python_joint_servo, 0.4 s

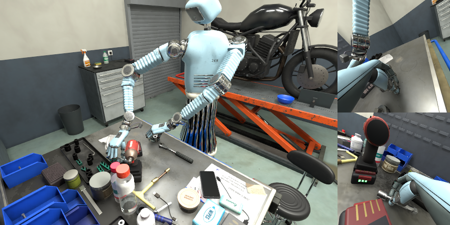R joints -5 67 -43 79 -38 -20 141, 373 -511 18, 12 20 -97, 86 -52 0, 7, tips 16 76 126, 25 99 127, 7 100 127, -12 104 121, -28 99 106. L joints 68 -17 -125 57 -148 -5 -125, 191 -320 23, -10 2 -99, 17 98 0, 15, tips 16 -74 127, 25 -104 127, 7 -107 127, -11 -99 123, -28 -101 106. Torso joints 657. Camera 1131 -254 702, -89 2 -46, 2 100 -1
right.servo_j([-0.087, 1.162, -0.751, 1.378, -0.655, -0.345, 2.457])
right.gripper.move(0.007)
right.move_thumb(0.016, 0.076, 0.126)
right.move_index(0.025, 0.099, 0.127)
right.move_middle(0.007, 0.100, 0.127)
right.move_ring(-0.012, 0.104, 0.121)
right.move_little(-0.028, 0.099, 0.106)
left.servo_j([1.193, -0.300, -2.190, 0.994, -2.582, -0.091, -2.175])
left.gripper.move(0.015)
left.move_thumb(0.016, -0.074, 0.127)
left.move_index(0.025, -0.104, 0.127)
left.move_middle(0.007, -0.107, 0.127)
left.move_ring(-0.011, -0.099, 0.123)
left.move_little(-0.028, -0.101, 0.106)
torso.move(0.657)

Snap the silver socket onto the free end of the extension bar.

right.servo_j([-0.088, 1.169, -0.752, 1.388, -0.647, -0.350, 2.455])
right.gripper.move(0.000)
right.move_thumb(0.017, 0.088, 0.121)
right.move_index(0.024, 0.088, 0.125)
right.move_middle(0.006, 0.093, 0.126)
right.move_ring(-0.012, 0.102, 0.122)
right.move_little(-0.028, 0.098, 0.106)
left.servo_j([1.197, -0.293, -2.182, 1.008, -2.583, -0.083, -2.178])
left.gripper.move(0.000)
left.move_thumb(0.018, -0.092, 0.121)
left.move_index(0.023, -0.092, 0.124)
left.move_middle(0.006, -0.097, 0.125)
